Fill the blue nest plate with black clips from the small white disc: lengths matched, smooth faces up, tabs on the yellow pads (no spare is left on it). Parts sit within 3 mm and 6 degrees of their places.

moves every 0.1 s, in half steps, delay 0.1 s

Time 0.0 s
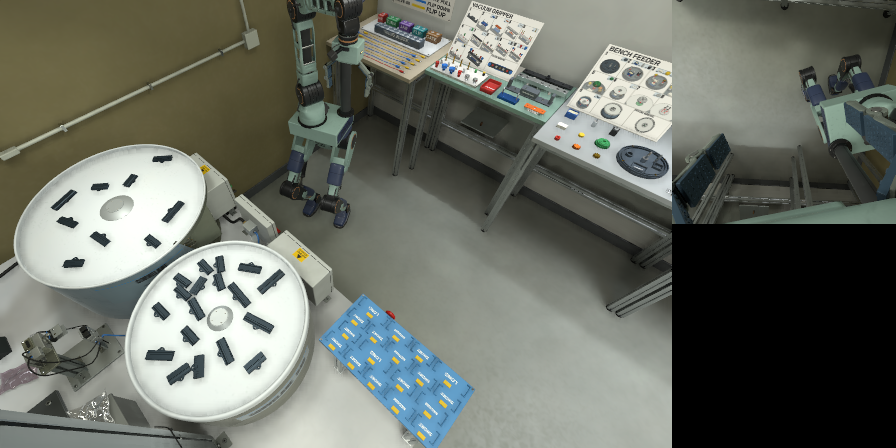C555 R509679527500600500410500543138e467638600

hold
R500496500
R500488500e500488500
R500476500e500472500
R500464500e500462500
R500454500e500460498
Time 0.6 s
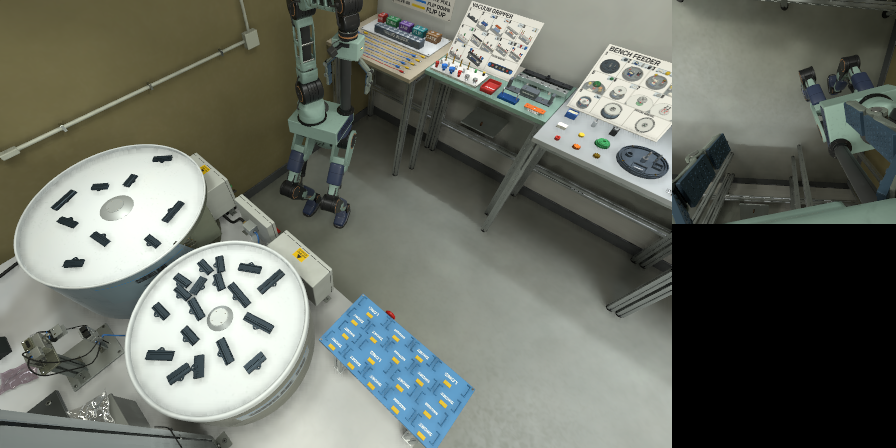C555 R509675527500600500410500543138e467635599

R500448500e502460496
R500454500e502460498
R500460500e500460500
R500460500e500460500
R500458500e500460500
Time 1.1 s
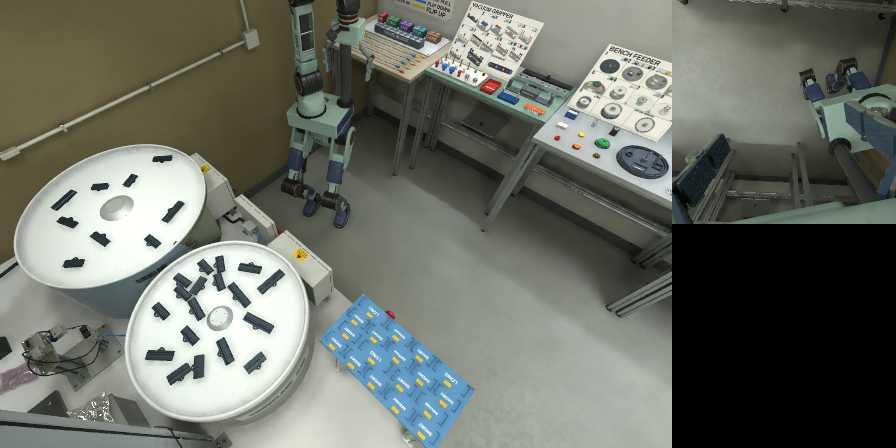C555 R509662527500600500410500543138e467622599

R500462500e500458500
R500462500e500458500
R500460500e500458500
R500460500e500460500
R500458500e500460500
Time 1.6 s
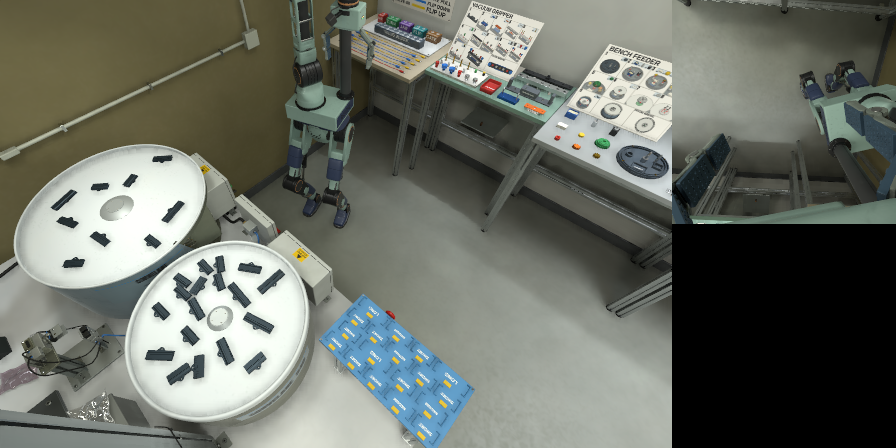C555 R509652527500600500410500543138e467613599

R500460500e500460500
R500462500e500460500
R500462500e500460500
R500464500e500458502
R500472500e498458504
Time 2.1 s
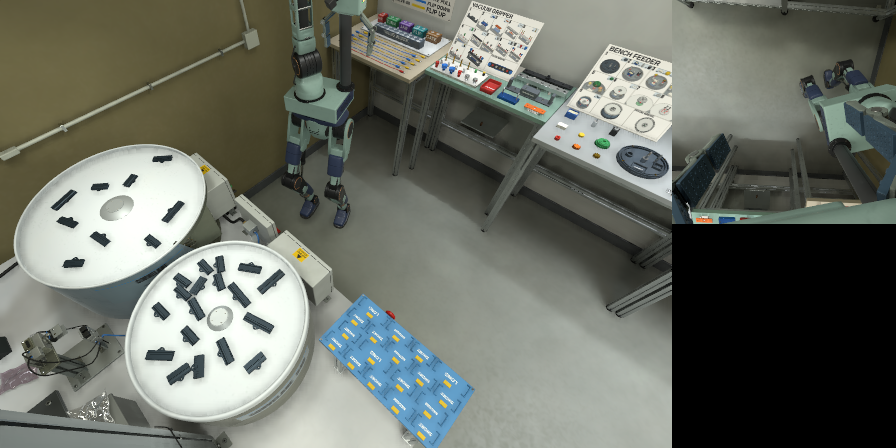C555 R509641527500600500410500543138e467602599

R500484500e498474504
hold
hold
hold
hold
hold
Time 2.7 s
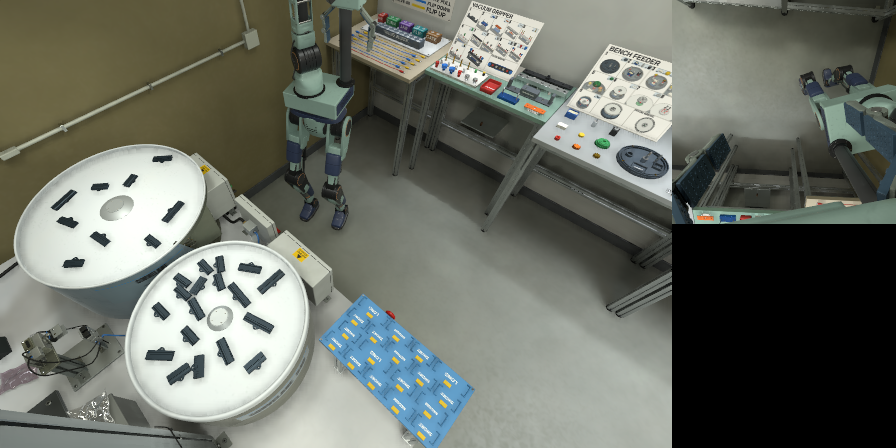C555 R509638527500600500410500543138e467596600

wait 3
Re490500494
hold
hold
Re492500496
hold
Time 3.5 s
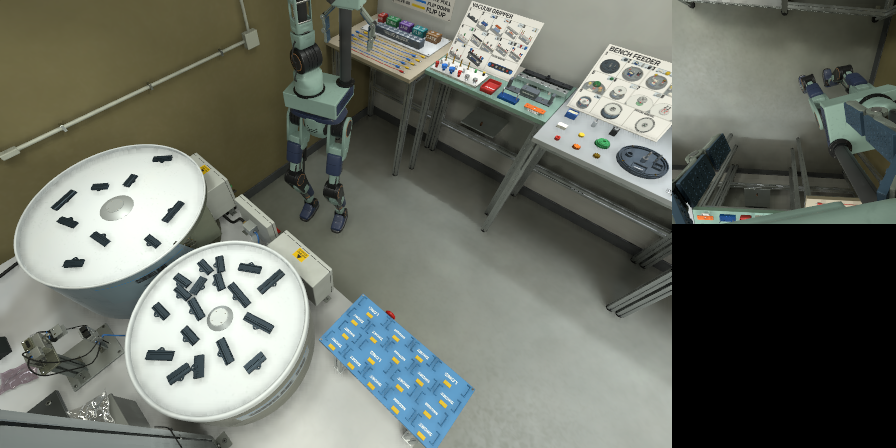C555 R509638527500600500410500543138e466596599

hold
hold
hold
hold
B501502499
B502504499
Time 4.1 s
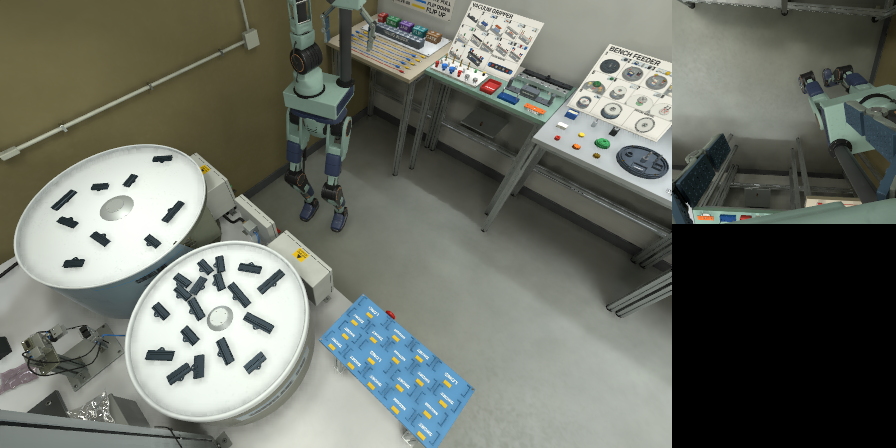C555 R508638527500600500410500543138e465596598

B504507498
B506509497
B507511496
B508513496
B509516495
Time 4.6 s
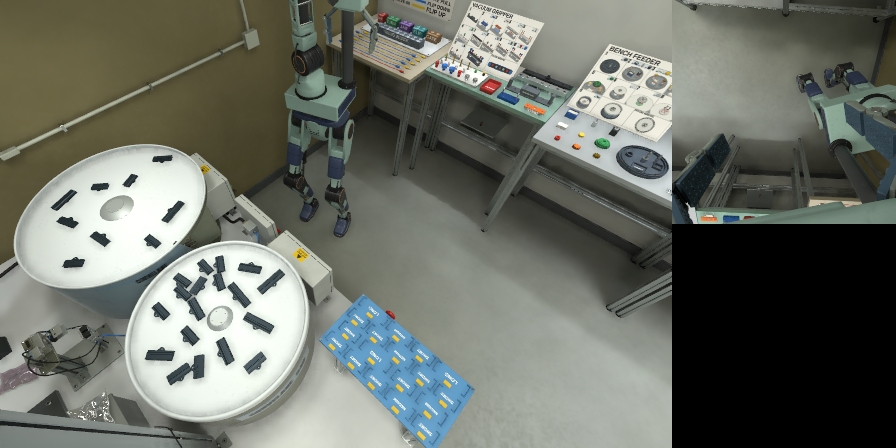C555 R510638523500600500410500544138e467596595

B511518494
B512520493
B513522493
B514524493
B516526492
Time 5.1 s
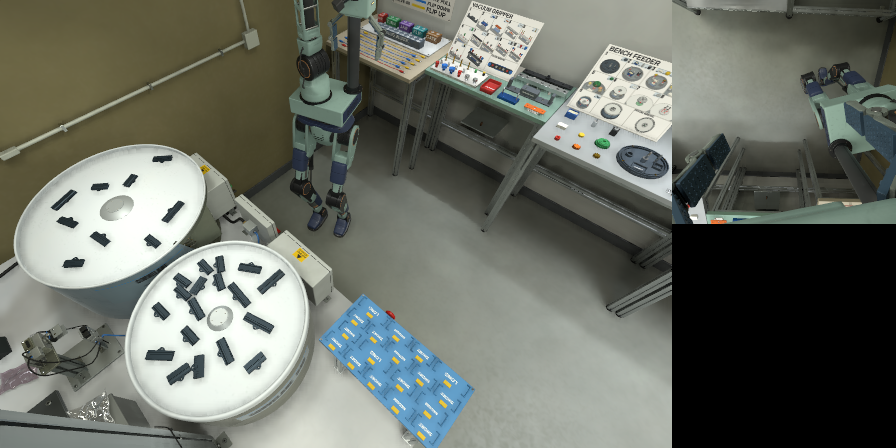C555 R515638512500600500411500546138e473596585

B517527491
B518530490
B519531490
B520532489
B521534489
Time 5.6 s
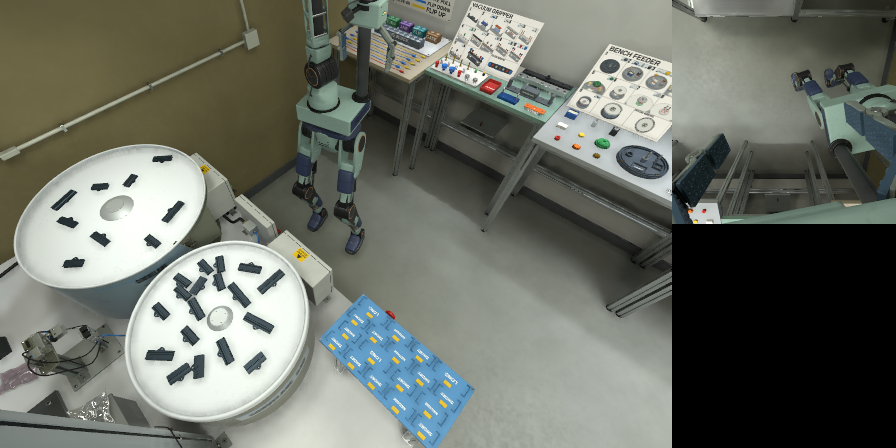C555 R522638494500600500413500550138e484596566

B521535488
B522536488
B522537488
B523538488
B524539487
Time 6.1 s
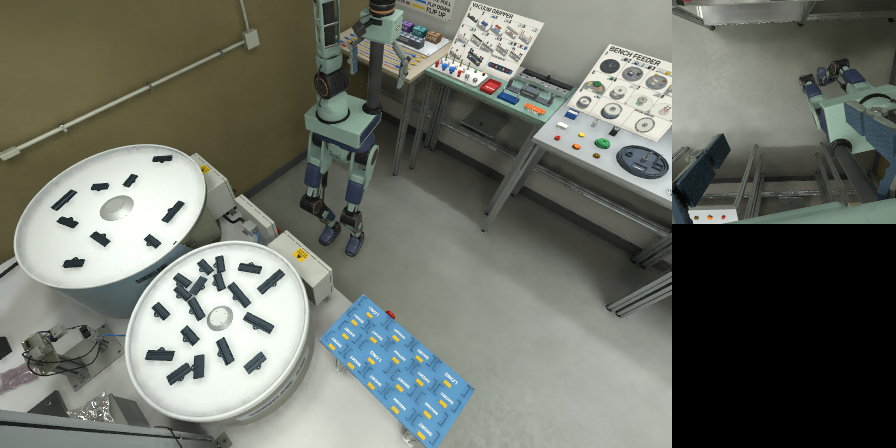C555 R529638472501600500415501553138e495596546

B524539487
B524539487
B525540487
B525540487
B524540487
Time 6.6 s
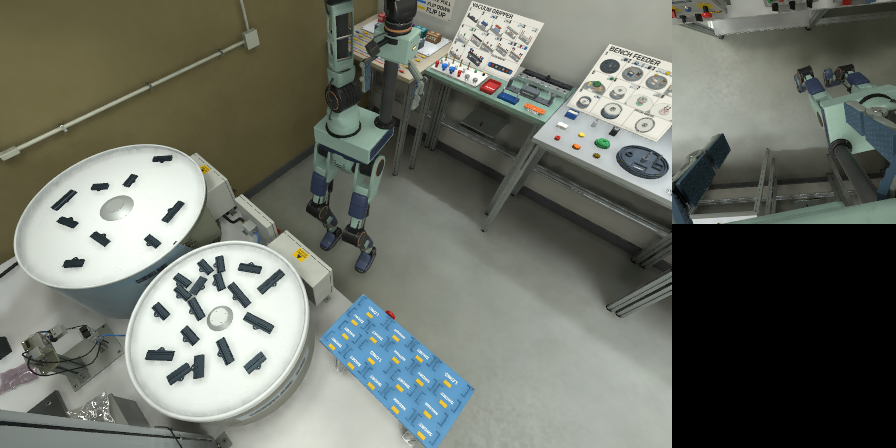C555 R535638451500600500418500557138e503596528

B524540487
B524540487
B524539487
B524539487
B524539487
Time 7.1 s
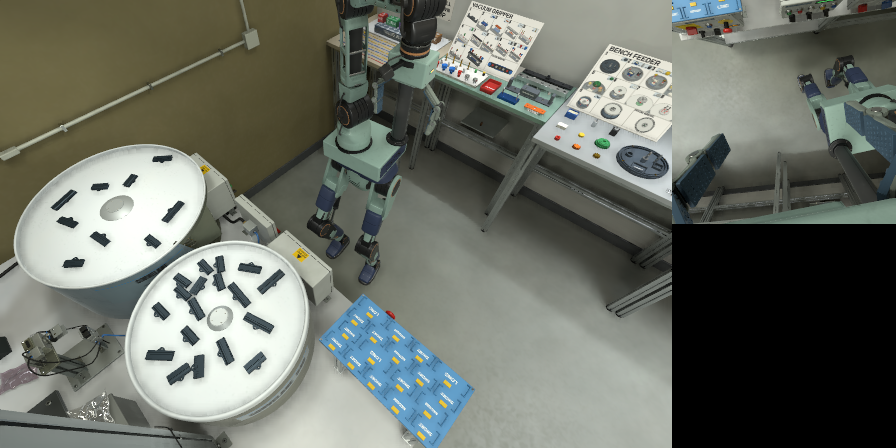C555 R541638426500600500421500561138e513596505

B523538488
B522536489
B521535489
B520533489
B520532489
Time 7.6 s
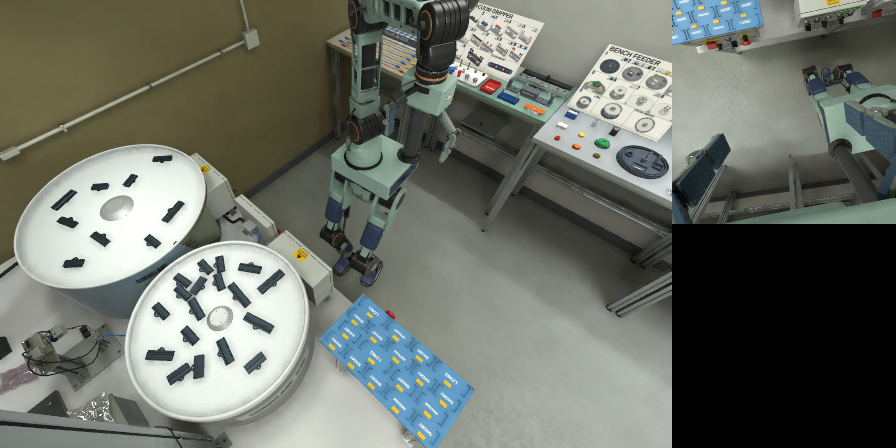C555 R545638403500600500424500565138e521596483

B519531490
B518530490
B517528491
B516526491
B515524492
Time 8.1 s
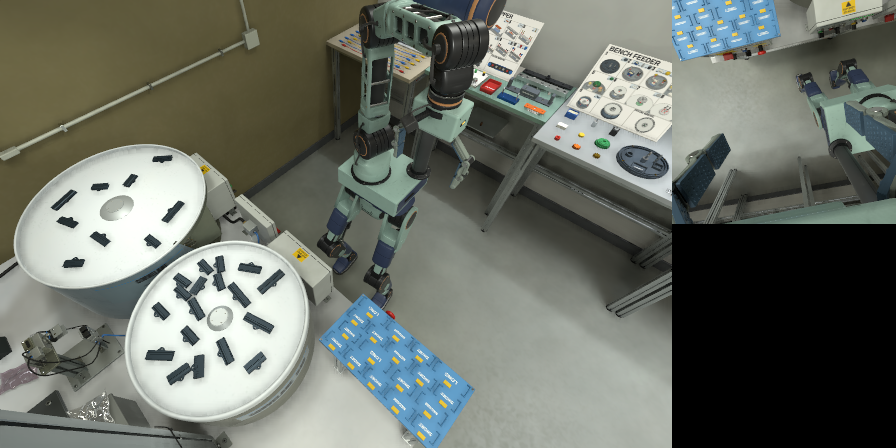C555 R548638382500600500426500568138e528596461

B514522493
B512521493
B511519494
B510516495
B508513496
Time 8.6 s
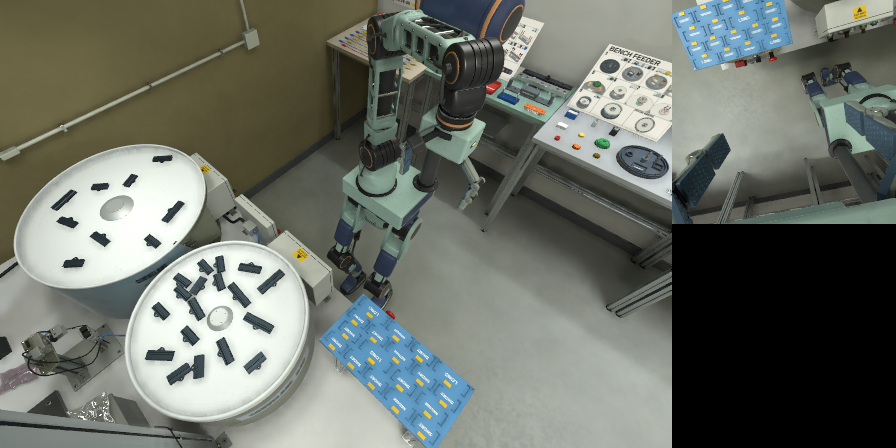C555 R550638370500600500428500570138e530596451

B507511496
B506510497
B504507498
B502505498
hold
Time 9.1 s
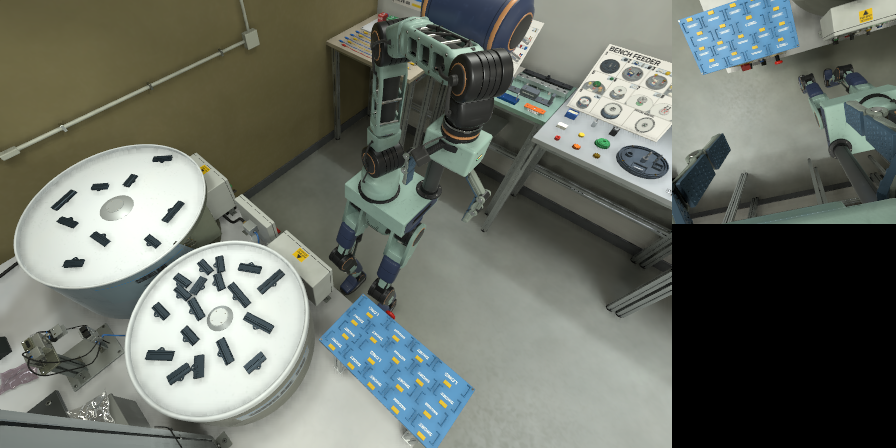C555 R550638363500600500429500571138e532596444

hold
hold
R484494500
R466490499498502502500
R440492495
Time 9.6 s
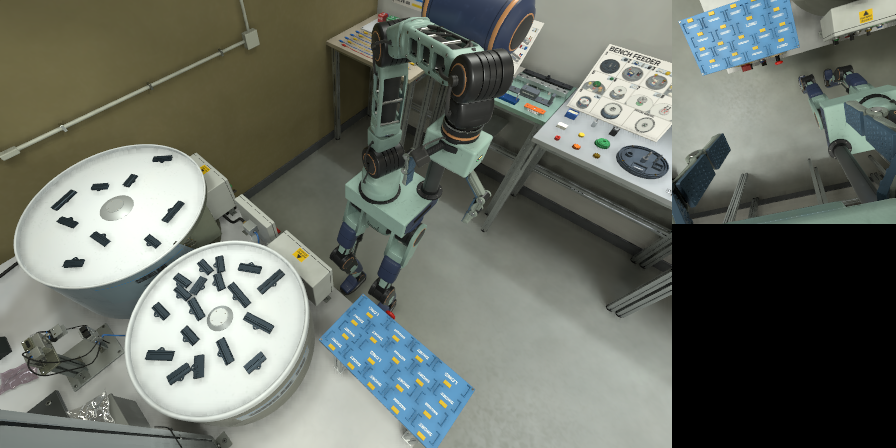C555 R549638363500600500429500571138e532596444

R420500496498502502500
R400508494496504504500
R386512493496506504500
R384516495496504504500
R382518493496504506500
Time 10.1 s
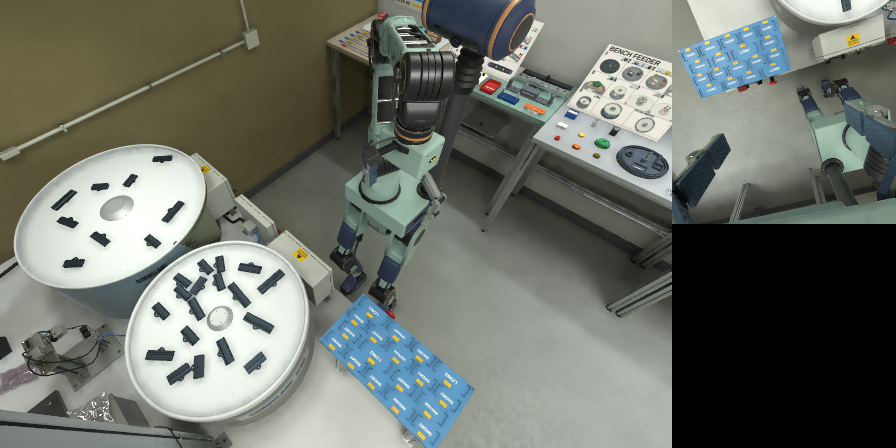C555 R526638362498600497432501573138e530596447

R380520495496506506500
R384522493496506506500
R382524493496504508500
R384524493496504508500
R384524493496504506500
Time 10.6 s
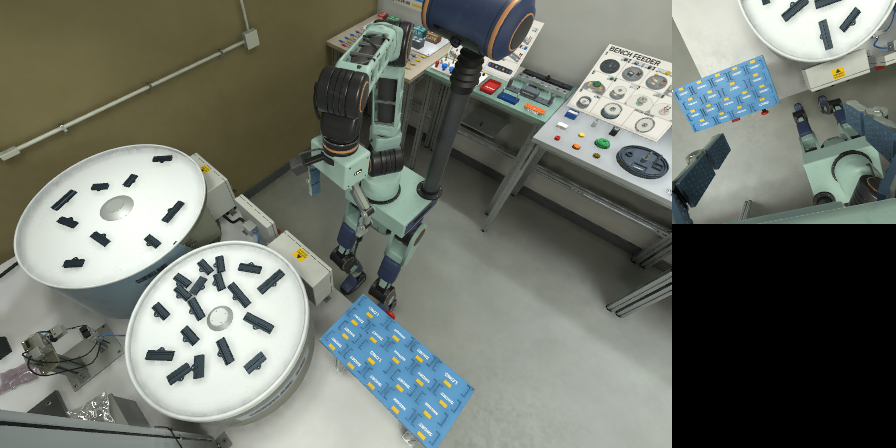C555 R494644360494600494434501576138e530596443

R382526493496506506500
R384530493496506506500
R386532493496504506500
R396530493496504506500e488514438
R412528492496504506500e487514446
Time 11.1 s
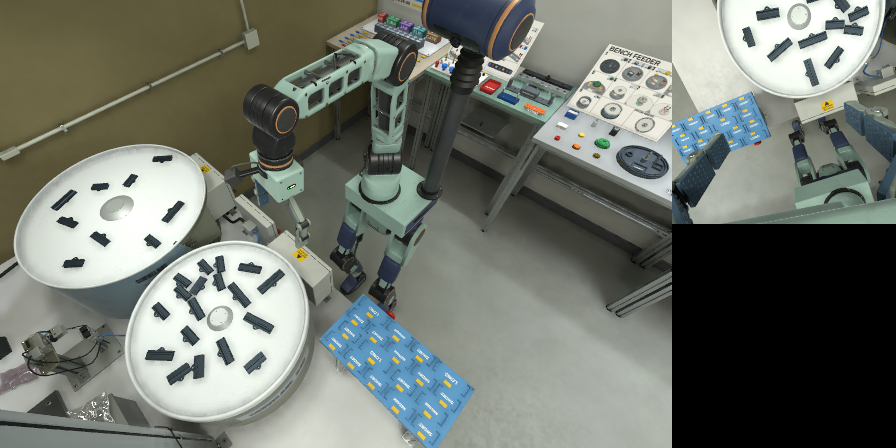C555 R460652359490599491438501578138e528599424

R436524494496502506500e487512460
R450522495e487510472
R468520497498502504500
R482516496
R494510498
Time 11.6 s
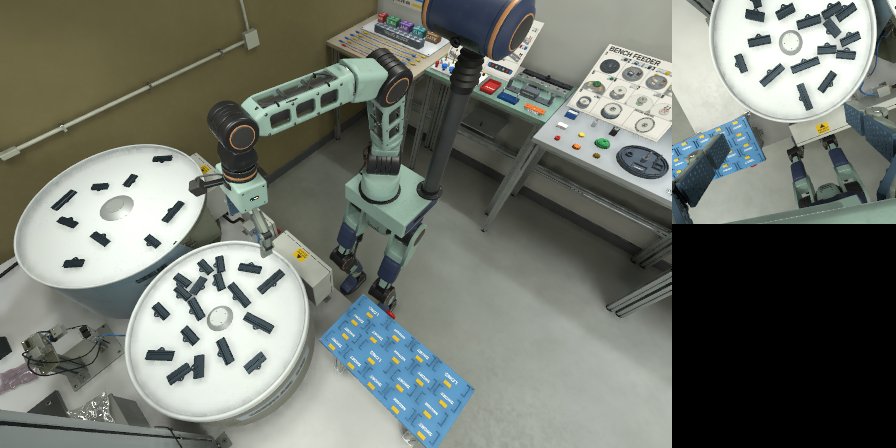C555 R445658358487599489439500580138e525601417

hold
hold
hold
B501500500
B506499500
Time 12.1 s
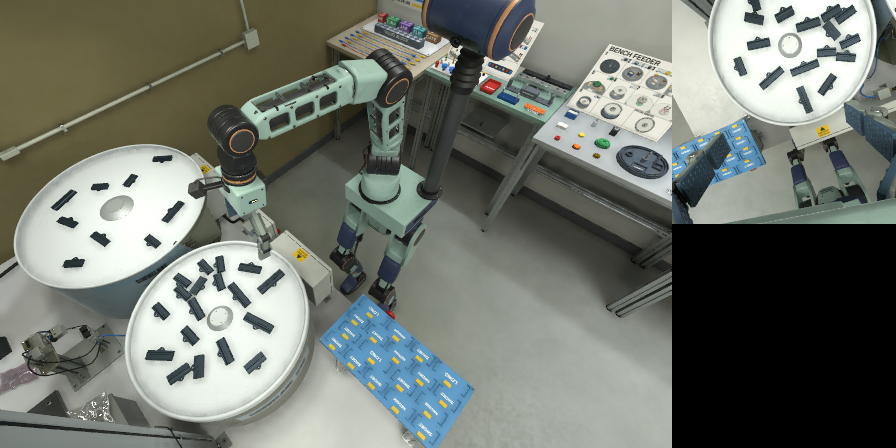C555 R445659357486598489440500580138e525601417

B513497500
B515496500
B509498500
R502498502
hold
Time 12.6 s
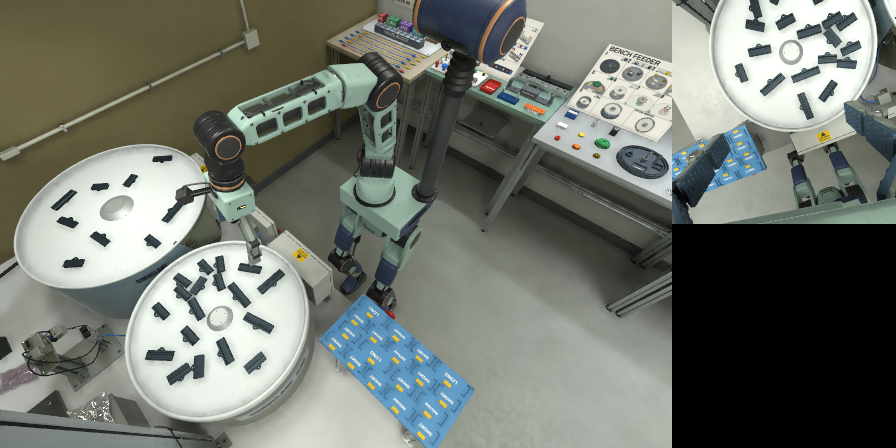C555 R440659354486598489440500580138e520601414

hold
hold
hold
R498500500500500500460
R486506494500498500460
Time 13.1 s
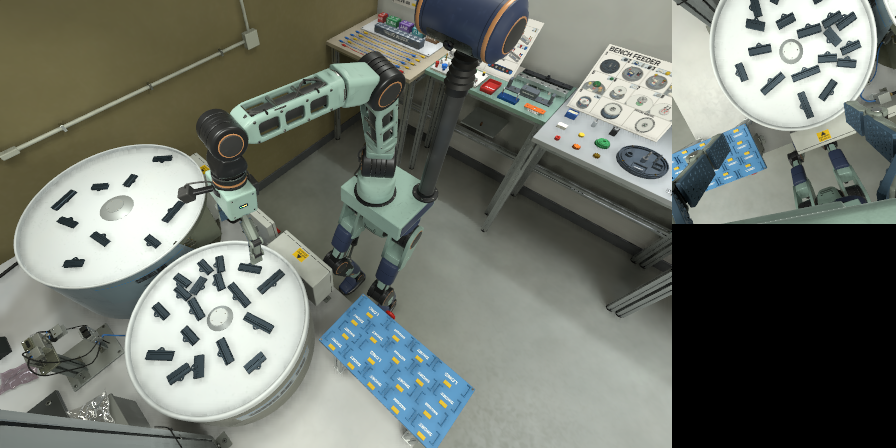C555 R441659355486598489440500580138e520601414

R472518485500498502460
R455538477498496502460
R443556471498494502460
R429576468496494504470
R421590464496494504500
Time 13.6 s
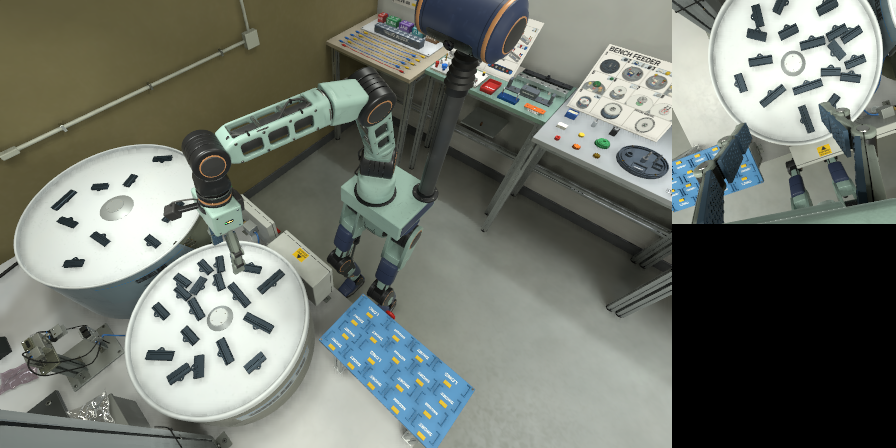C555 R427671348485598488436500577077e513607403

R419596464496494504500
R419596464496492504500
R421596464496492506500
R421598464494494506500
R423598462494494504500e439568460
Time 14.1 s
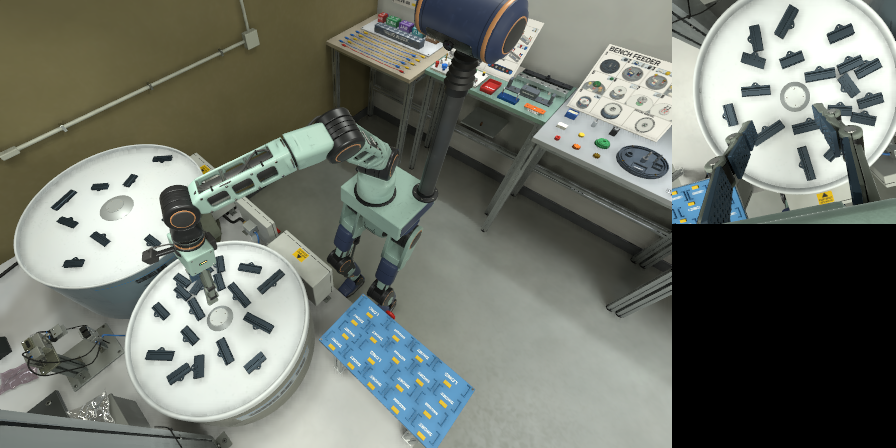C555 R408695340483597485432500573075e499618392

R425598464496494504500
R425600464496494506500
R427598466494494506500
R435590472494494504500
R445578473496494504500
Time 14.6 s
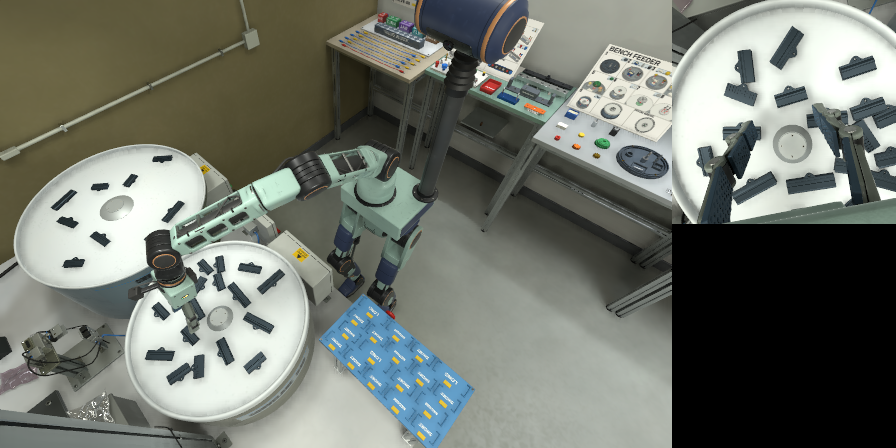C555 R388721330482596481428500569075e480640383

R459564479
R472550483496498502500
R482534488496498502500
R488524494
R496512496
